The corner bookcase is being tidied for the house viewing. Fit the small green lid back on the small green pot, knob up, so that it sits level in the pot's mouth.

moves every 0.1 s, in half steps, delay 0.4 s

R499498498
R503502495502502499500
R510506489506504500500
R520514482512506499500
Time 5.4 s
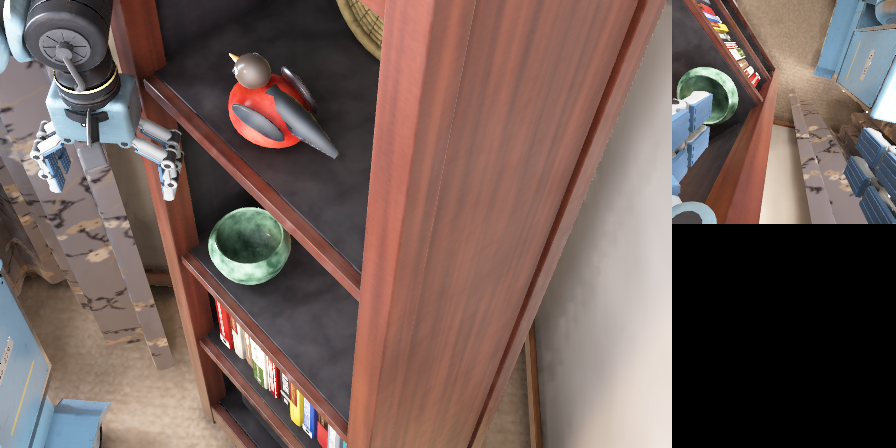C555 R439711415500600500400500508120

R529522476516510498500
R541530468522514498500
R554536463528516497500
R564538462529518494500
R571538464531520492500
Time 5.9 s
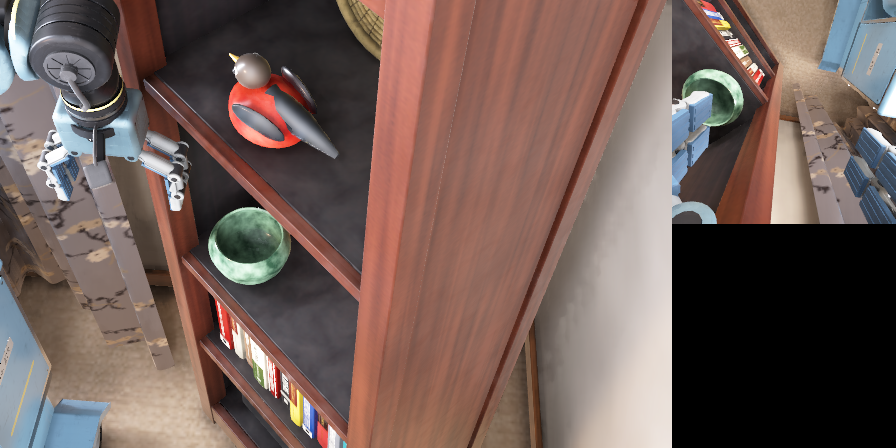C555 R442713413501600506401500511120

R577536465530522490500
R582534467528522490500
R585532471528520490500
R586530475526520489500
R579524479522518488500
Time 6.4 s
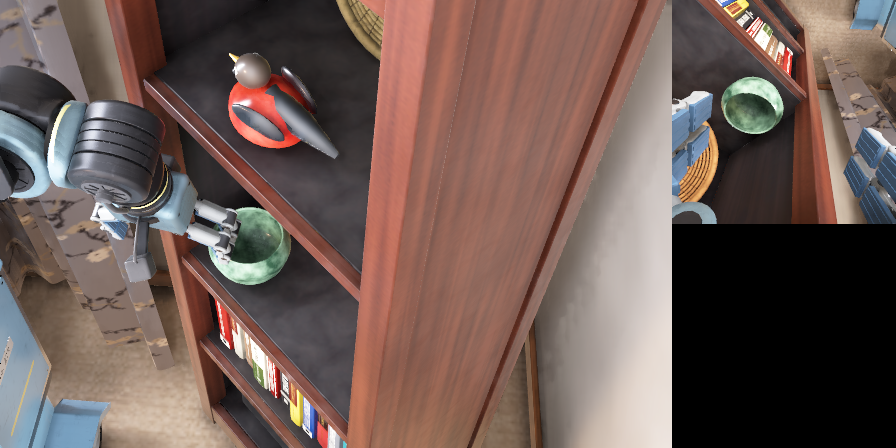C555 R459724404509594532404500528120

R567518486518514491500
R549512489512512493500
R533506493507508494500
R517502495503504497500
hold
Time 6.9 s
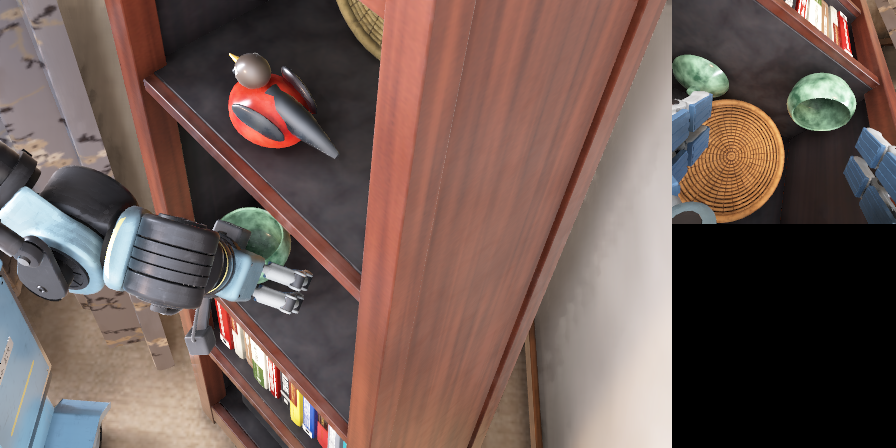C555 R483733397526582552411499546120

hold
hold
hold
hold
hold
hold
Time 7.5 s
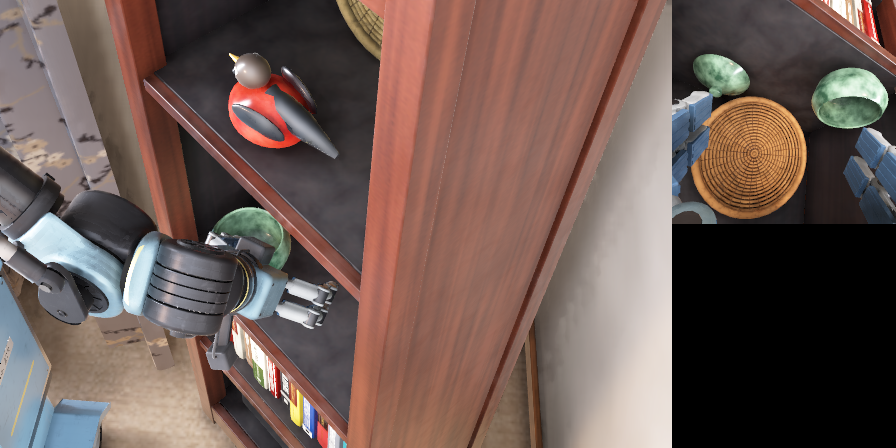C555 R487734396530579553413500549120

R508504500504502499480
R519510503507504496460
R537520507512508493500
R552528509518512489460
R567538511523514486476
R578542514526516483477
R581544516526518481500
R576542513524518481500
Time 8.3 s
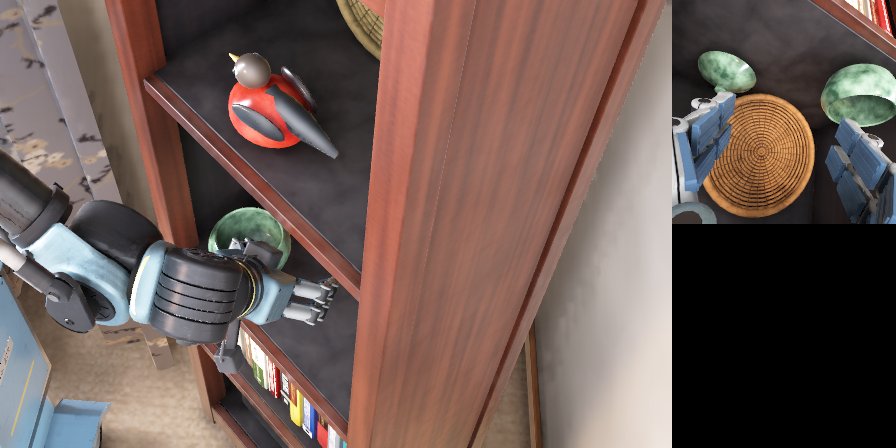C555 R492736397534575556415500552083

R565536510520514482500
R552530507515512486500
R535520505510508491500
R521512503507506494500
R510504499
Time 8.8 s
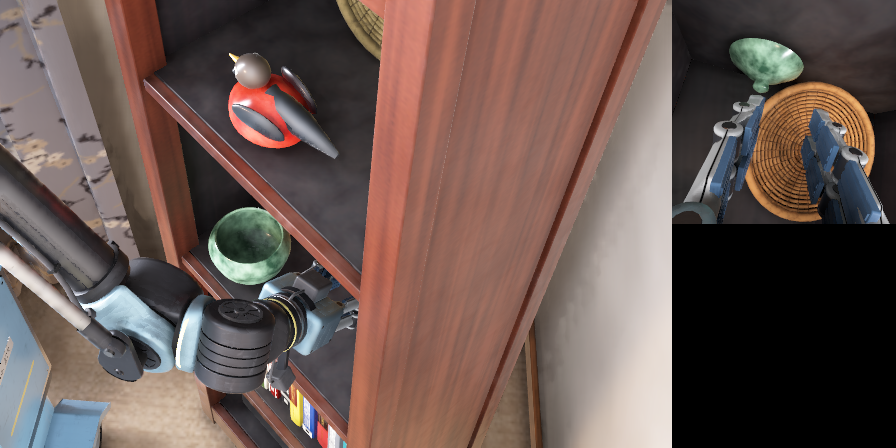C555 R514749402555552565424500565044

R504500499
hold
hold
R505504505502500499496
R514510515
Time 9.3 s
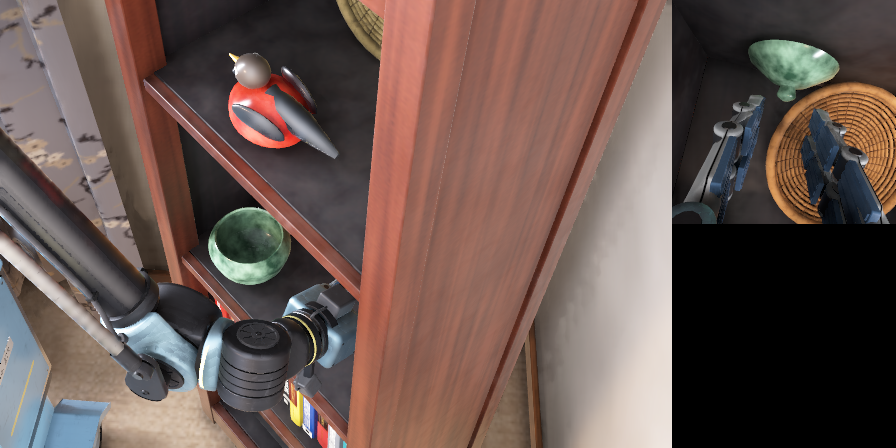C555 R521753403562544565428500569044

R526516526
R534520532
R531518529
R523514523
R516510514
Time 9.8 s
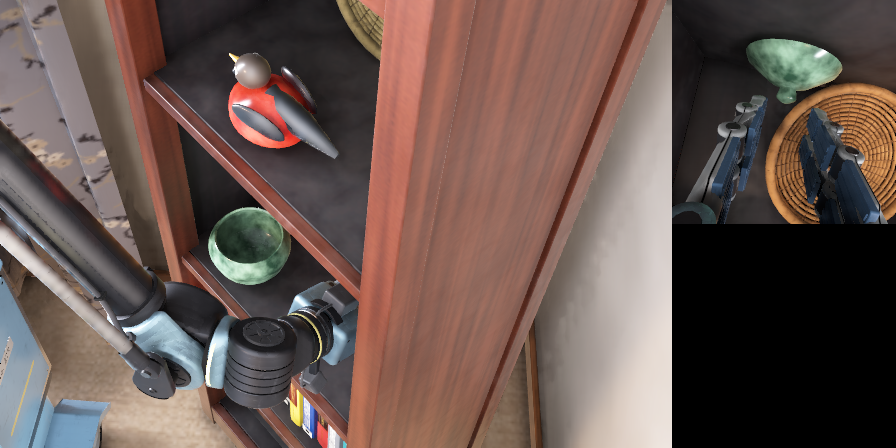C555 R524755406562543565428500569040

R511506510
hold
hold
R499498498500500500460
hold
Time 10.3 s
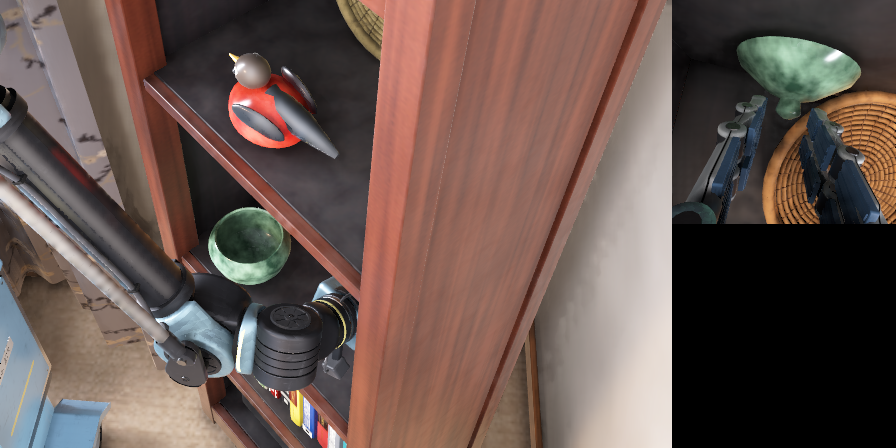C555 R530759412562544565428500569040

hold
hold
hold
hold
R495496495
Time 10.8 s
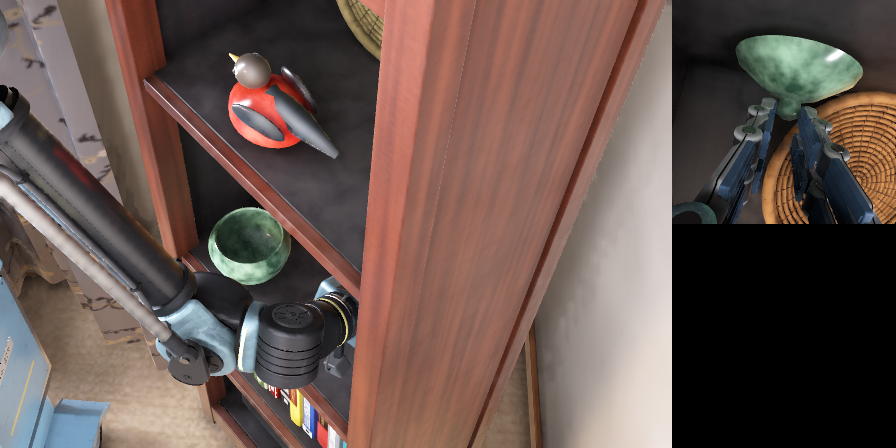C555 R530759412562544565428500569021

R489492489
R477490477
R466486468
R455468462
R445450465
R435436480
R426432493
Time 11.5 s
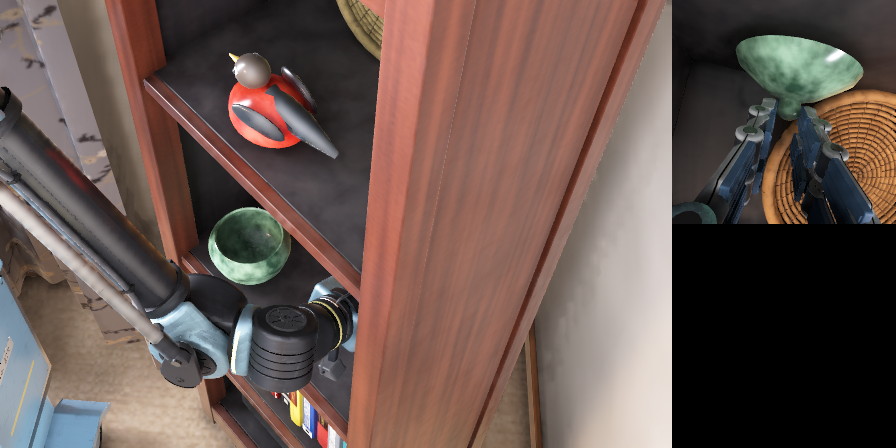C555 R527758410562544565428500569021

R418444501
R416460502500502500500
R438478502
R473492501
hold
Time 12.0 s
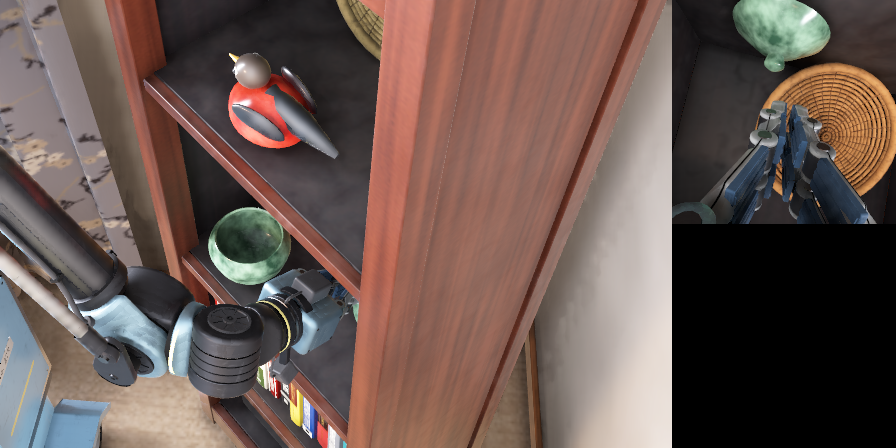C555 R511744404562544565428500569000

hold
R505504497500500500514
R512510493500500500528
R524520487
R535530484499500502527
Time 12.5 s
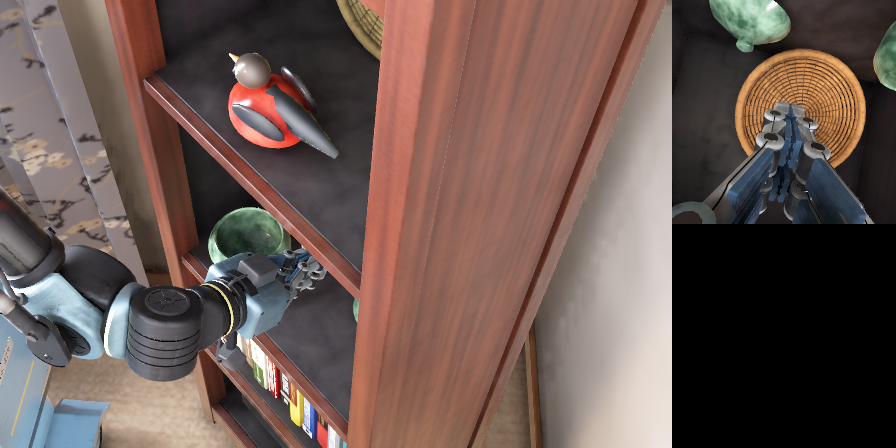C555 R498738405563544564429500570000

R547538481497498503500
R550542478497498503505
R544538480
R535530484
R526520489
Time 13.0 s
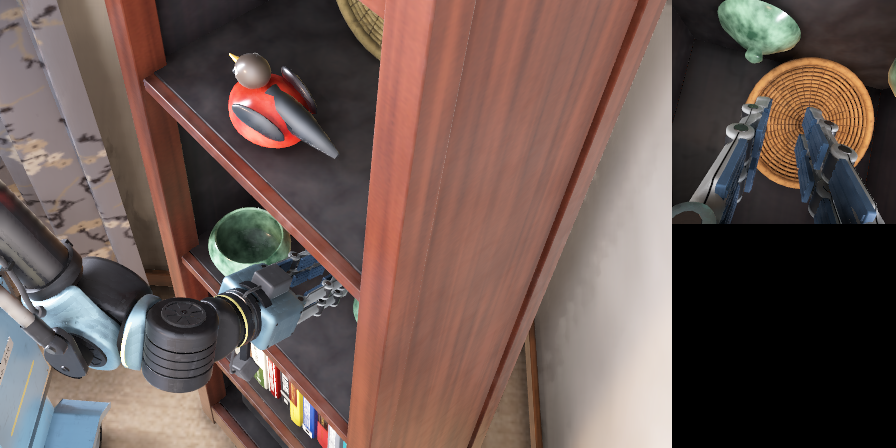C555 R503743402563545564429500570039

R514512492498500501500
R507504494
R501500498
hold
hold
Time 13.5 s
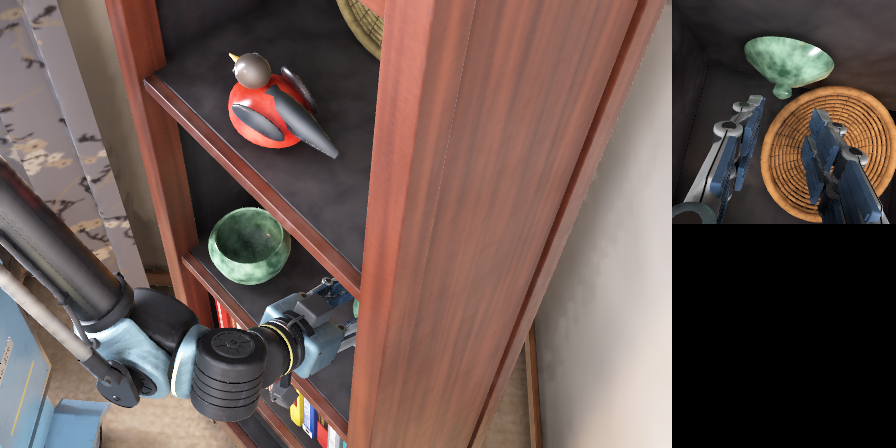C555 R515752398561546564428500569044

R505504505500500500496
R514508513
R525514524
R534520532
R531518531
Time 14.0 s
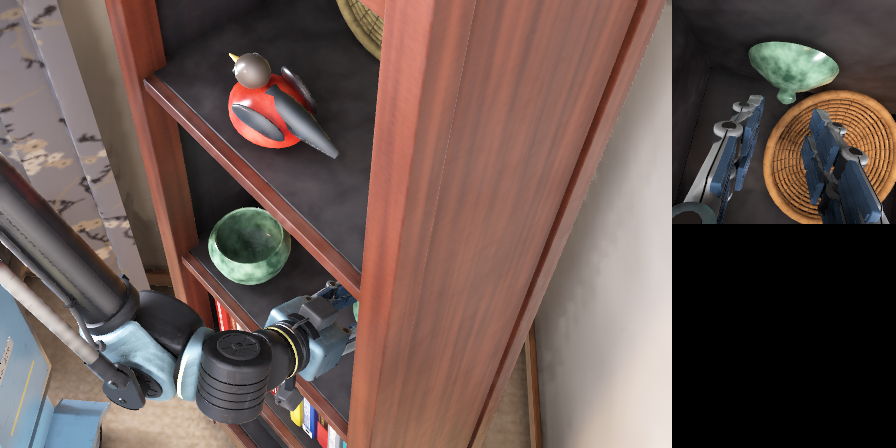C555 R515753398561547564428500569041

R523512523
R516508514
R511506510
hold
R500500500
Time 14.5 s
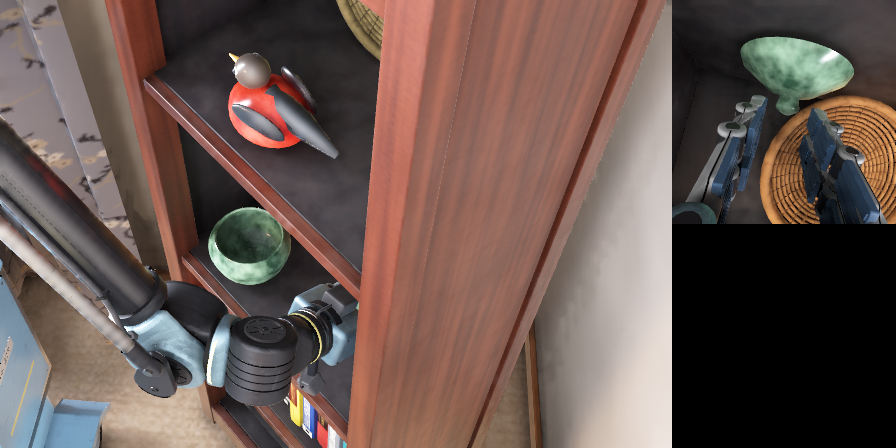C555 R523758406561547564428500569040

R499498498500500500460
hold
hold
hold
hold
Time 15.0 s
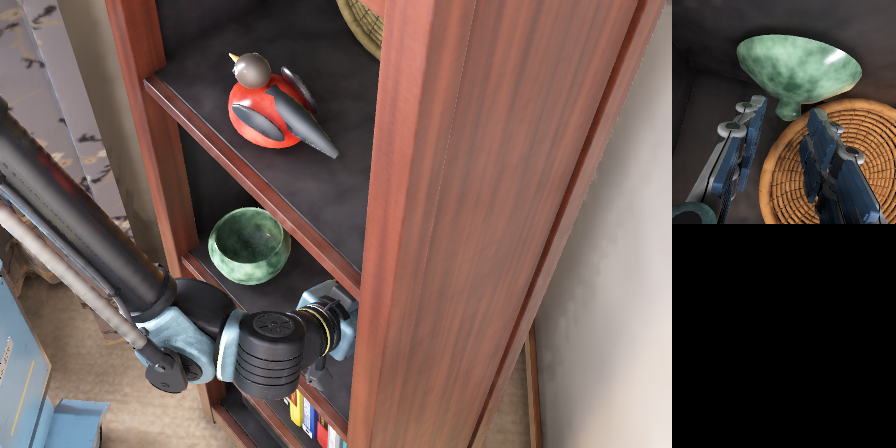C555 R524759407561547564428500569037

hold
R497496495
R489492490
R479490483
R470486475
R461470469
R450454470
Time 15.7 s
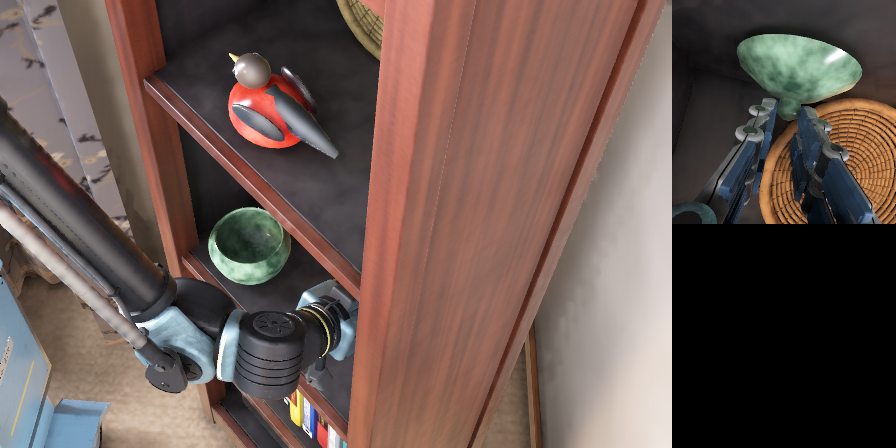C555 R524758407561547564428500569021

R442438485
R438430500502502499500
R432440510
R429458515
R436474515
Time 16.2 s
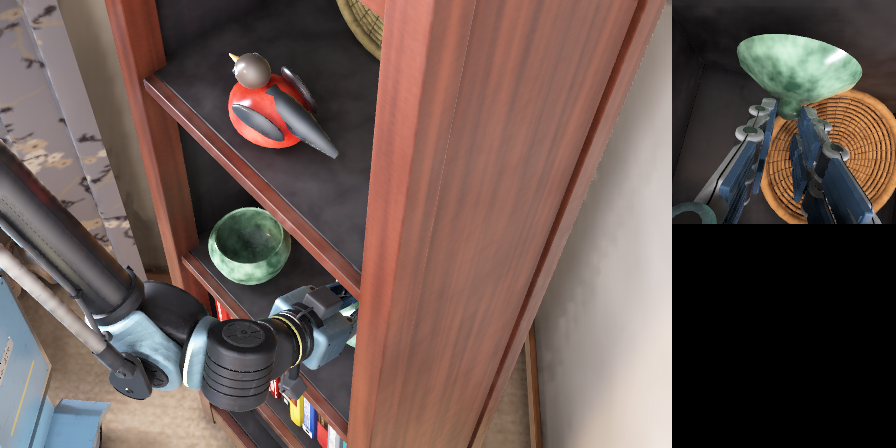C555 R515752401561547563428500569021

R447484512500500500500
R462492506
R474496505
R488498501
hold
